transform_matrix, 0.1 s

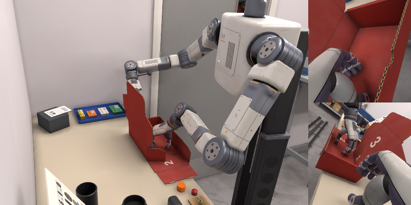R 419 -343 110, -1 37 -93, -3 93 37, 47, tips 15 16 124, 21 78 125, 4 78 125, -13 78 121, -28 80 109. L 344 -93 17, -1 -1 -100, -88 48 0, 48, tips 14 -15 124, 21 -79 125, 4 -77 125, -12 -78 122, -28 -81 109. Base. Camera 581 951 710, -17 -90 -41, -98 17 4
right matrix: -1.000 -0.027 -0.014 0.419 -0.031 0.927 0.374 -0.343 0.002 0.374 -0.927 0.110; gripper: 0.047; thumb: 0.015 0.016 0.124; index: 0.021 0.078 0.125; middle: 0.004 0.078 0.125; ring: -0.013 0.078 0.121; little: -0.028 0.080 0.109
left matrix: -0.478 -0.878 -0.005 0.344 -0.878 0.478 -0.011 -0.093 0.012 0.000 -1.000 0.017; gripper: 0.048; thumb: 0.014 -0.015 0.124; index: 0.021 -0.079 0.125; middle: 0.004 -0.077 0.125; ring: -0.012 -0.078 0.122; little: -0.028 -0.081 0.109
base: 0.000 0.000 0.000

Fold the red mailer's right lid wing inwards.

right matrix: -0.999 -0.028 -0.016 0.420 -0.032 0.927 0.373 -0.343 0.004 0.373 -0.928 0.109
left matrix: -0.481 -0.877 -0.006 0.342 -0.877 0.481 -0.002 -0.091 0.004 0.004 -1.000 0.003; gripper: 0.045; thumb: 0.017 -0.017 0.124; index: 0.021 -0.075 0.125; middle: 0.004 -0.080 0.126
